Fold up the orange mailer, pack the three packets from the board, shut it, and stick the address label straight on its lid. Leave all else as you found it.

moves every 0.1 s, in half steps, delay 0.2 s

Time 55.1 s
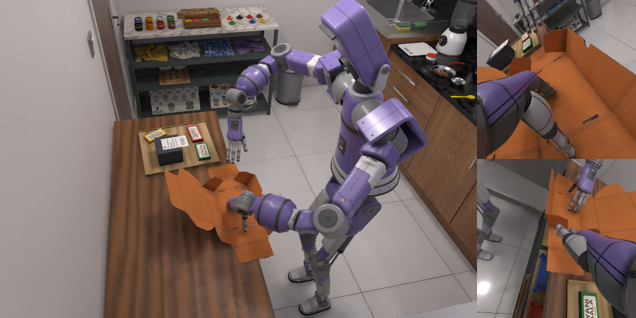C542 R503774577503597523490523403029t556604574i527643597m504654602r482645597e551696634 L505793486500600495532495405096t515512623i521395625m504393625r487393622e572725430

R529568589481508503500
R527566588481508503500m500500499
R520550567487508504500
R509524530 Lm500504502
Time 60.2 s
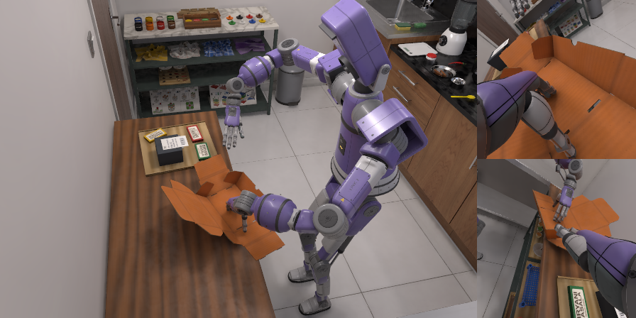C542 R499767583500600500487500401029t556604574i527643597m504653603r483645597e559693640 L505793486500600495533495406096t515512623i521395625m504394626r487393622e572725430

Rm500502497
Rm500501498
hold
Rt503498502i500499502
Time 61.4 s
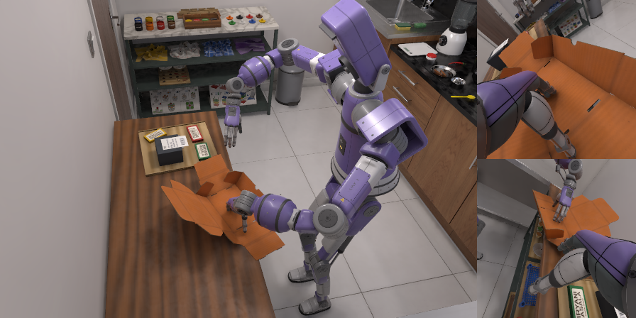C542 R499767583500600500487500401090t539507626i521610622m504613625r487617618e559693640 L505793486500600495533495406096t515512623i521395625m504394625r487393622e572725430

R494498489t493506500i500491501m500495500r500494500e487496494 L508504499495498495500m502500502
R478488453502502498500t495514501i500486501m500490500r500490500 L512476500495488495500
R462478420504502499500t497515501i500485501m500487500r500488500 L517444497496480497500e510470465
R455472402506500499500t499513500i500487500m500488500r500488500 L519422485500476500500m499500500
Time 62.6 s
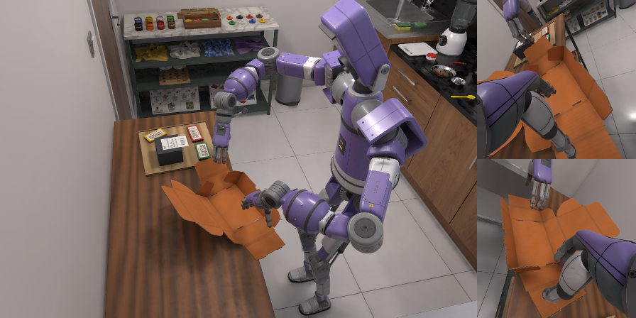C542 R490760540502600507481507402061t515510625i521584625m504587625r488586621e535693619 L524771473503600494557493418096t515512623i521395625m504394626r487393622e590712410

R530536404502514498500 L576512463499490496500
R527554418500514500500 L575518467498492498500
R524580435500514500500 L576524471496492497500
R515598464 L578528472496492497500
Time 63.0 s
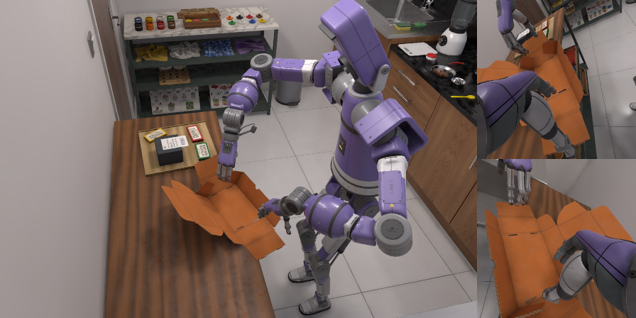C542 R496765519503600509471509405060t515510625i521584625m504585625r488585621e528695606 L540772465506600493564491423096t515512623i521395625m504394626r487393622e605705404

R506600489 L576528473499492496500
R502590500e508544479 L576528473498492498500
R500572502e505532483 L576528471498492498500
R500550500e504522487 L576526471498492498500
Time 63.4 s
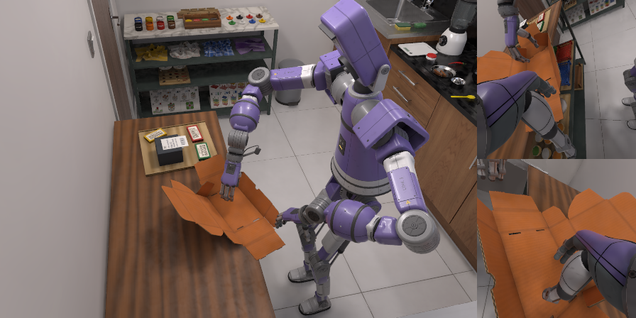C542 R499784512503600509467509406060t515510625i521584625m504585625r488585621e526705597 L556777459508599491568488427096t515512623i521395625m504394626r487393622e618698401

R500532500 L566524475498494498500
R500514500 L539514487498496498500
hold
hold
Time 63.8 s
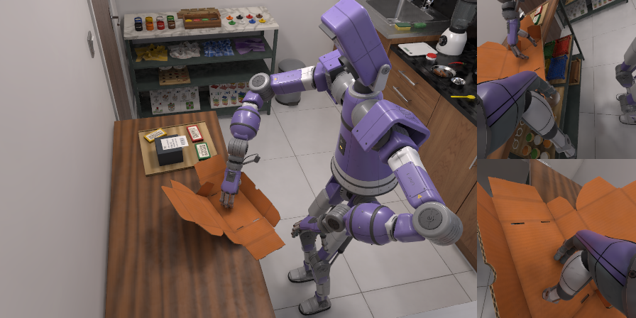C542 R498792511503600508467508406059t515509625i521583625m504584625r488585621e527710594 L571782453509599491571487431096t515512623i521395625m504394626r487393622e627688400

L498500500
Ri500503501m500501501
Rm500502501
L496500497
Ri500504500
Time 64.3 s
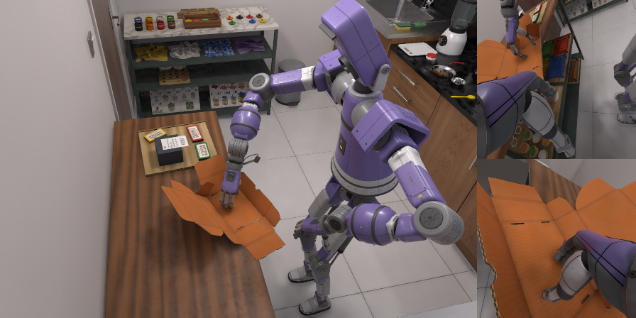C542 R498793511502600507467507406059t515509625i521583625m504583625r488585621e527711594 L572782453510599490571486431096t515512623i521395625m504394626r487393622e628688400

L496500497
Ri500505500
hold
Rm499502501
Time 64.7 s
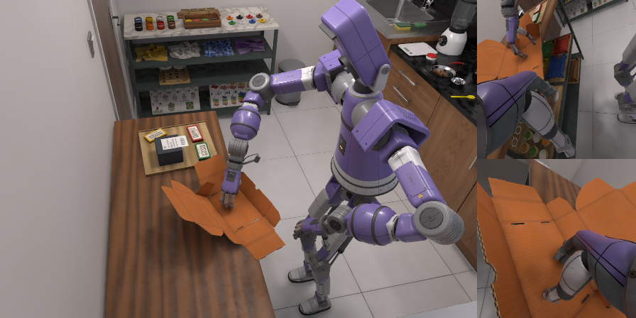C542 R499792511502600507467507406059t515509625i521583625m504584625r488585621e527711594 L571782453510599490571486431096t515512623i521395625m504394626r487393622e627688400

Ri500505500 Lt509494502i501495498m500499500
Ri500506500 Lt540470500i502485493m500490498r500496499
Rm500503501 Lt559440486i504471483m500477495r498483493
Lt548417465i505466475m500466487r497476488
Lt506413453i504477481m501465479r496474484
Ri500506500 Lt483440465i502489489
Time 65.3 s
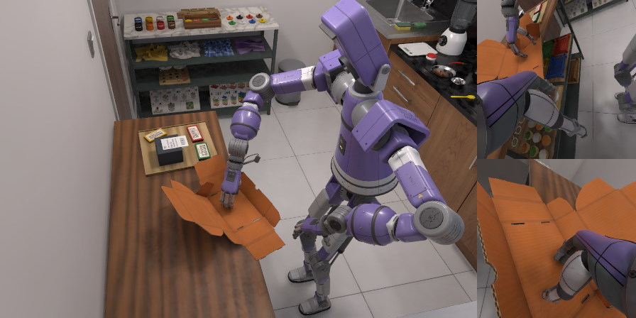C542 R499792512502600507467507406059t515509625i521583625m504584625r488585621e527711594 L571782453510599490571486431089t554486623i523382619m504382624r487387620e627688400

Ri500507500 Lm500489489r498490492
Lt487491496i500496495r499492492
L498502500t493496498
R500510502 L499530506t496498499
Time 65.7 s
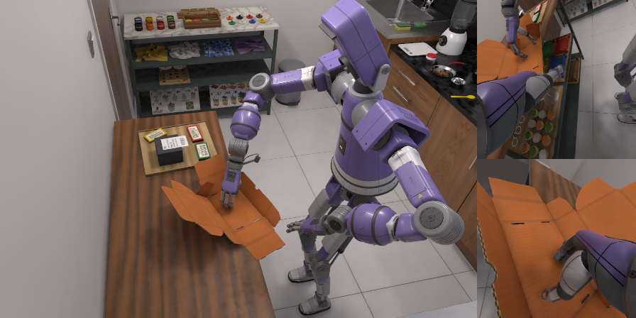C542 R499792512502600507467507406059t515509625i521583625m504584625r488585621e527711594 L571782453510599490571486431031t562400576i526362603m504348604r483361604e627688400

R500508502 L497570514498500498500i501496496
L496582513496500497500
L490566508496500497500
R500508502502502498500 L486538497496500497500i500497496
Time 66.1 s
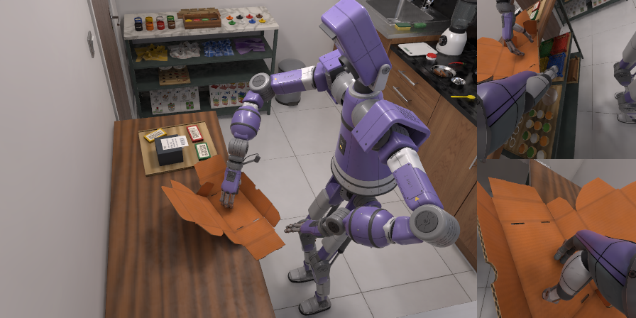C542 R499792512502600507467507406060t515509625i521585626m504584625r488585621e527710594 L571789454511599490571485432028t555396575i526360602m504347602r482355598e625693401

L480514488498502498500
Rm499503500 L475502479500504500500
L474500473500506502500r500499499
Ri501500500 L475500469500506500500i501496495r499499499
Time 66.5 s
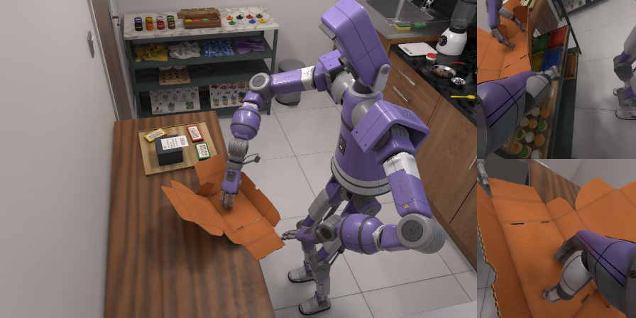C542 R498792512502600507466507406062t515509625i521587626m504585625r488585621e527711594 L569798454513598488571482432029t555396575i526358599m504347602r483355598e621702402

Ri501498500 L475500469500504500500r498499498
Ri501497500m500499501 L473500471500506500500r498500500
Ri501496500 L472500473500506500500r498500499
Ri501495500m500499501 L472500473500506500500r497499499
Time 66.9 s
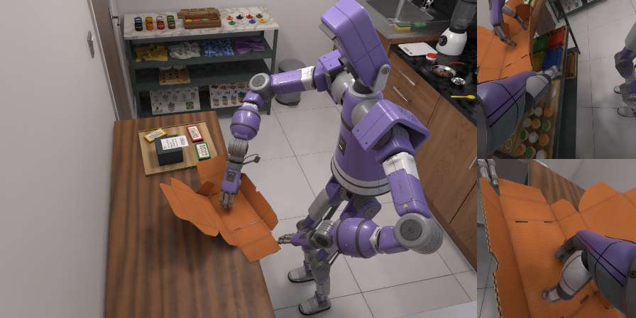C542 R498792511502600507466507406064t515509625i521590625m503587625r488585621e527711594 L564798448512598488568483429030t555396575i527357597m504347602r484355598e620701402

Ri500495500m500499501 L472500473500504500500
Rm501498501 L470500474500504500500
Ri499499500 L470500474500506500500r497499498
R503510505 L487492492498508500500
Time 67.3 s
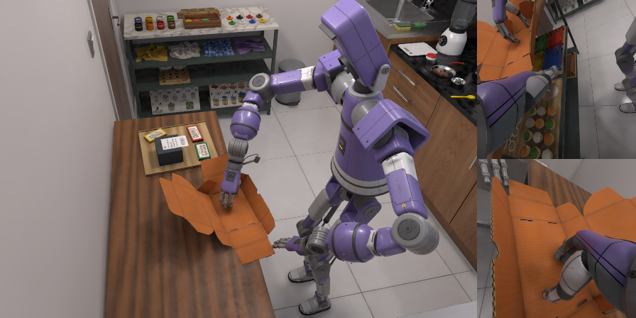C542 R498792511502600507466507406061t515509625i522585625m503586625r488585621e527711594 L558798443512598487564483425030t555396575i527356596m504347602r483355597e617701402

R503516505 L507480516494510497500
L514480521494508497500r499500499
R505516507m501500501 L508490512496504497500r502501501
Ri500501501
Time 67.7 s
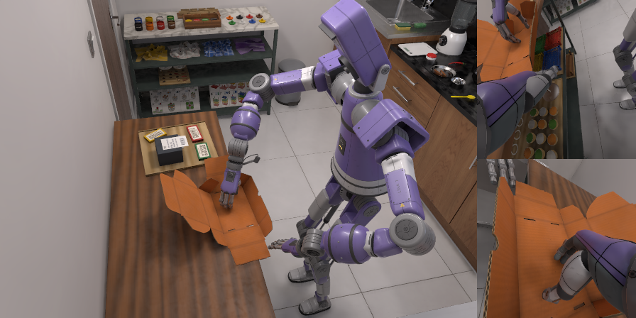C542 R498793511502600506466507406059t515509625i521583625m504584625r488585621e528711594 L556796441511598485560481422030t555396575i527356596m504347602r480354596e616701402

Ri500502501
L500500500
Lr500500501
L500500500
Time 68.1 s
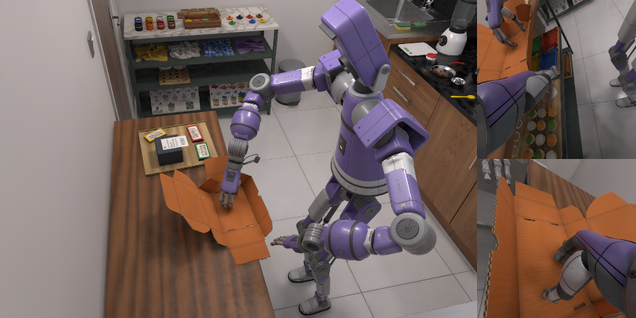C542 R498793511502600506466506406059t515509625i521583626m504584625r488585621e528711594 L557795442512598483558479421030t555396575i527356596m504347602r482355597e616701402

Ri500503500 L500500502
hold
hold
L507486526496504497500
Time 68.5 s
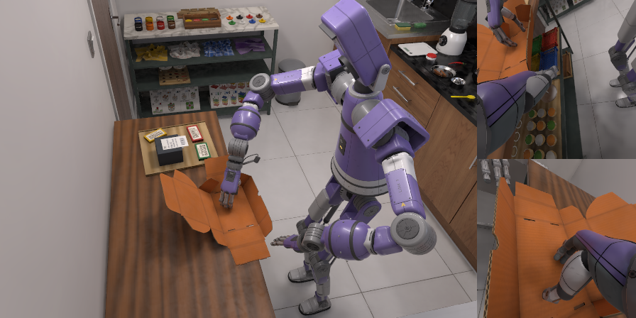C542 R498793511502600505466506406059t515509625i521583626m504584625r488585621e528711594 L557795443512598483558479421030t555396575i527356596m504347602r482355598e616701402

L513472549493508495500
Ri500504500 L515464562489508494500e482502501
Ri500504499 L510466559489508492500
L485468540489510492500
